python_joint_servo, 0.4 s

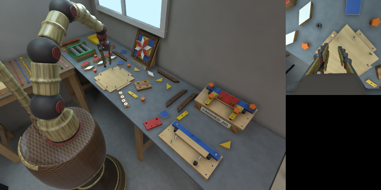R joints -33 33 23 72 0 52 -7, 605 378 104, 0 0 -100, 64 -76 1, 30. Torso joints 245. Base. Camera 3 -594 820, 51 48 -71, 68 -74 -1
arm.servo_j([-0.582, 0.569, 0.403, 1.258, -0.006, 0.905, -0.114])
arm.gripper.move(0.030)
torso.move(0.245)
base.move(0.000, 0.000, 0.000)

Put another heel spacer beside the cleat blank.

arm.servo_j([-0.659, 0.753, 0.328, 1.058, 0.000, 0.987, -0.041])
